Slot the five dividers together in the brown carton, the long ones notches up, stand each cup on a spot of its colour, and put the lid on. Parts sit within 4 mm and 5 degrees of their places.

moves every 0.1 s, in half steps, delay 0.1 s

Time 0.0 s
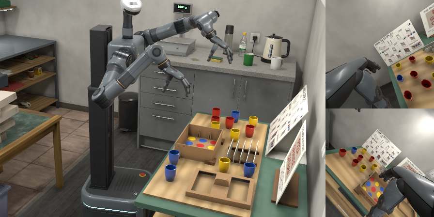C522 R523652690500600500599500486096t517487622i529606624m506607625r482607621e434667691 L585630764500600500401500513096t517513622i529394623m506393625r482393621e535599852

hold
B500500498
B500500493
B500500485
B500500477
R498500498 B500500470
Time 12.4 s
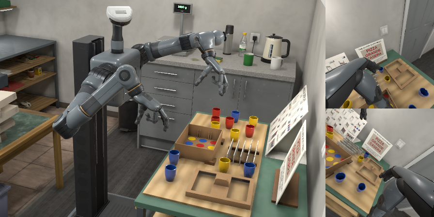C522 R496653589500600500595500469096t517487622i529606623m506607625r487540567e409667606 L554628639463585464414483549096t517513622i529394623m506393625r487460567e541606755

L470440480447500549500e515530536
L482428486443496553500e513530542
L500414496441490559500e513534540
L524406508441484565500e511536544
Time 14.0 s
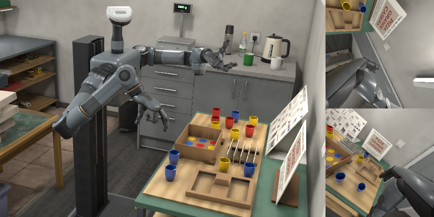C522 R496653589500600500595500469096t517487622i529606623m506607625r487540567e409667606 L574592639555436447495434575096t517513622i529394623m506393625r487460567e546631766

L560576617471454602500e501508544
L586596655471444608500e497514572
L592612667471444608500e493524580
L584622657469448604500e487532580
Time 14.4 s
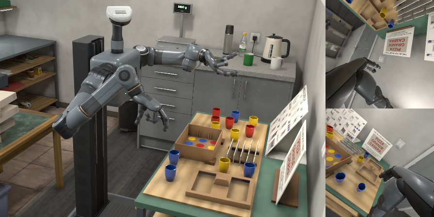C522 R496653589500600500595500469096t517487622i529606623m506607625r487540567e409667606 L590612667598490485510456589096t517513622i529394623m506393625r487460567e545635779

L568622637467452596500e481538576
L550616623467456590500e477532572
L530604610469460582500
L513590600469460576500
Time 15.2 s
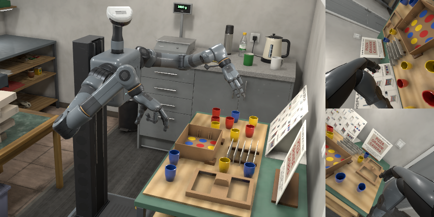C522 R496652589500600500595500469096t517487622i529606623m506607625r487540567e409667606 L601657715541590511477499597096t517513622i529394623m506393625r487460567e535647806

L481532550483476542500e478506534
L483524542486480536500
L484518532490484530500
L486512524492486524500
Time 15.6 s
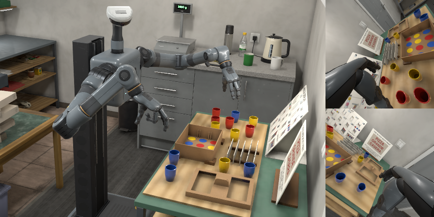C522 R496653589500600500595500469096t517487622i529606623m506607625r487540567e409667606 L596664725512599504461501592096t517513622i529394623m506393625r487460567e530648812

L490508518494490516500
L494504512498494510500
L496502506
L500500502500500502500
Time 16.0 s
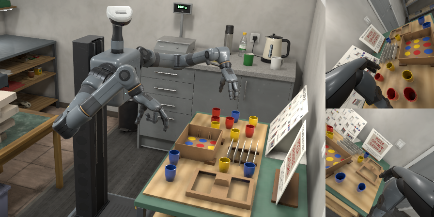C522 R496652589500600500595500469096t517487622i529606623m506607625r487540567e409667606 L593666728501600500455500589096t517513622i529394623m506393625r487460567e529649814

L500500500
hold
hold
R512504506t500505502i499495501m500494500
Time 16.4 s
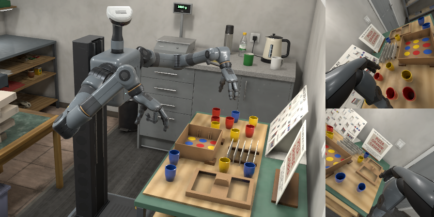C522 R496653589500600500595500469096t517487622i529606623m506607625r487540567e409667606 L593666728500600500455500589096t517513622i529394623m506393625r487460567e529649814

R528508512t500511502i499489501m500489500
R550514521t500511502i499489501m500488500
R568520529t500510500i499488500m500488500
R581526537t500510500i499488500m500488500
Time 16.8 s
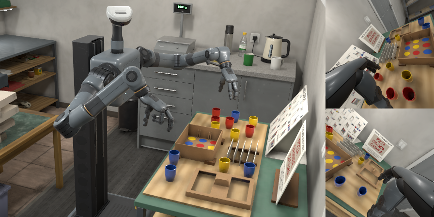C522 R506655594500600500595500469079t517499624i528593625m506594625r487540567e412663603 L593666728500600500455500589096t517513622i529394623m506393625r487460567e529649814

R589528541t500510500i499489500m500488500
R593530541t500512500i499489500m500488500
R593530543t500511500i499489500m500488500
R593530543t500510500i499488500m500488500
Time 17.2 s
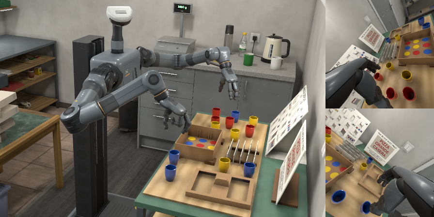C522 R526662602499600500595501469051t517512624i526579625m506579625r487540567e422654597 L593666728500600500455500589096t517513622i529394623m506393625r487460567e529649814

R595528543t500509500i499488500m500488500
R595528541t500509500i499494500m500495500
R595528541t500510500i500496500m500495500
R595528543t500507499i500495499m500495499r500500499
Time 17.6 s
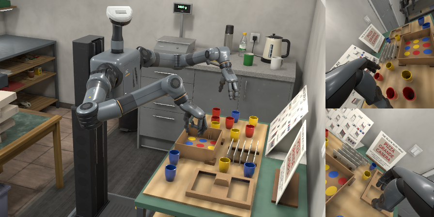C522 R546668611499600500595501468030t517522624i525569625m506569625r487540567e440650594 L593666728500600500455500589096t517513622i529394623m506393625r487460567e529649814

R597528545t500501500i500498500m500498500r500500499
R597528545t500504499i500498499m500498499
R595528545t500501500i500501500m500501500r500500501
R595528545i500501500r500500501
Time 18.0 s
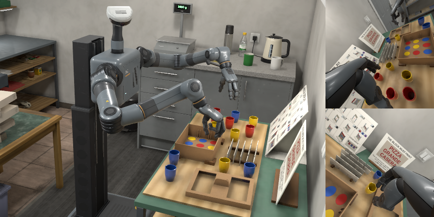C522 R567674619499600500595501468023t517527623i525566624m506566624r487540566e462655600 L593666728500600500455500589096t517513622i529394623m506393625r487460567e529649814

R595528545
R595528543
R595528543
R595528543
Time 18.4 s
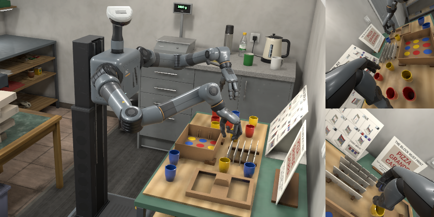C522 R587680628499600501595501468024t517527623i525567624m506567624r487540567e480657610 L593666728500600500455500589096t517513622i529394623m506393625r487460567e529649814

R595528545
R597528545
R595530543
R587538539
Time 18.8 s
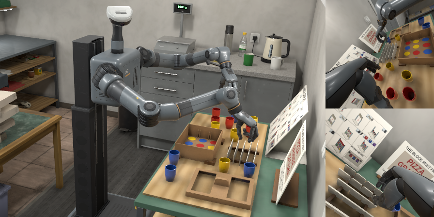C522 R608687637499600501595501468024t517527623i525567624m506567624r487540567e497655626 L593666728500600500455500589096t517513622i529394623m506393625r487460567e529649814

R574544535
R546542523
R520536510
R504522502
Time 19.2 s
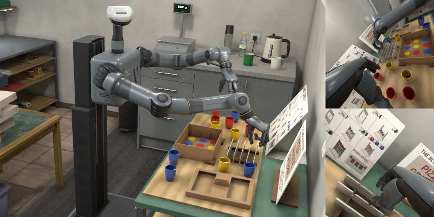C522 R619696642499600501595501468024t517527623i525567624m506567624r487540567e505652640 L593666729500600500455500589096t517513622i529394623m506393625r487460567e529649814

hold
R500500500
hold
R500502500t500502500i500498500m500498500
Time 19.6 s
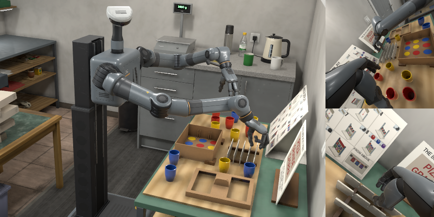C522 R619697642500600501595500468024t517527623i525567624m506567624r487540567e505653640 L593666728500600500455500590096t517513622i529394623m506393625r487460567e529649814

R500510496500502498500t500504500i500496500m500496500
R500518494t500504500i500496500
R498528494500502500500t500504500i500495500m500496500
R498532496t500504500i500495500m500496500
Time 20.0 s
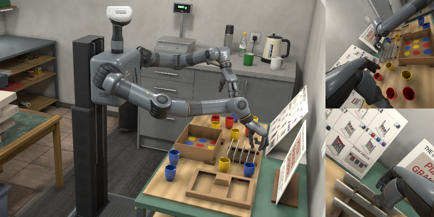C522 R619700641501600501594500467016t517531623i525563625m506563624r487540567e505654640 L593666728500600500455500589096t517513622i529394623m506393625r487460567e529649814

R500526498i500495500m500496500
R502516500t500504500i500495500m500496500
Rt500504500i500495500m500496500
Rt500504500i500495500m500496500
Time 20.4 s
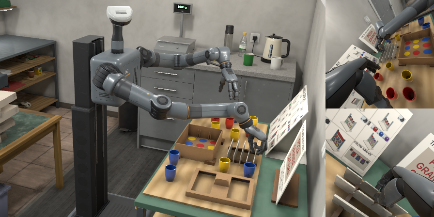C522 R619705640500600501594500467006t517535623i524557625m506558624r487540567e505656642 L593666728500600500455500589096t517513622i529394623m506393625r487460567e529649814

Rt500504500i500495500m500495500
Rt500504500m500495500
Rt500499500i500499500m500495500
Rt501513495i499493497m500496497r500500498
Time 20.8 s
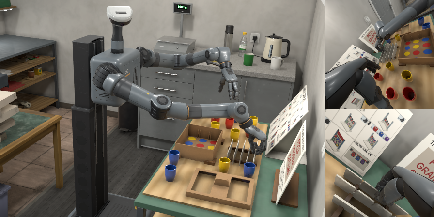C522 R619704640501600501594500467000t517537624i524554625m506554625r487540567e505656642 L593666728500600500455500589096t517513622i529394623m506393625r487460567e529649814

Rt503526488i499486493m500490493r500500497
Rt505536481i499482491m500486491
R498500500r500500497
R498498500m500486492r500500497
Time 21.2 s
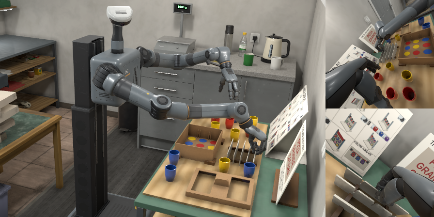C522 R619704640501600501594500467000t516540622i524553624m506553624r487540564e505656641 L593666728500600500455500589096t517513622i529394623m506393625r487460567e529649814

R500488500t506532483i498481491r500500497
R500472500r500500497
R498448502
R492430502r500500497e498476474
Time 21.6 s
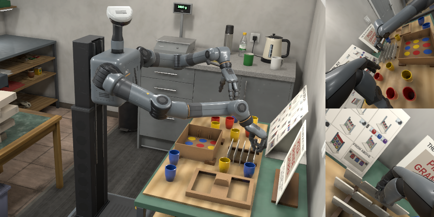C522 R619699641501600501594500467000t516540622i524553625m506553624r487540560e505654640 L593666728500600500455500589096t517513622i529394623m506393625r487460567e529649814

R474420508498500500500e485484456
R452424515498500498500e473498442
R428448525r500501499
R410474529500500498500
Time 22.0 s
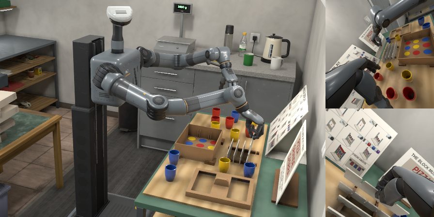C522 R609683644503600499594497467000t516540622i524553625m506553624r487540558e499654628 L593666728500600500455500589096t517513622i529394623m506393625r487460567e529649814

R402494533
R400500533500500500500r500501499
R400502533500500498500e445530457
R400502533e445526461
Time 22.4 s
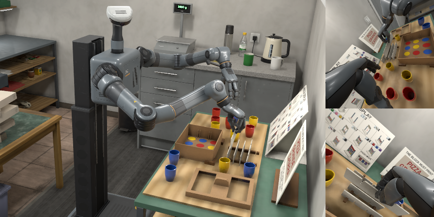C522 R591682650505600499594495467000t516540622i524553625m506553624r487542557e489660620 L593666728500600500455500590096t517513622i529394623m506393625r487460567e529649814

R398504535500500500500e448524469
R400502533500500500500e450522473
R400502533500500500500e452520477
R402502533500500498500e452520481
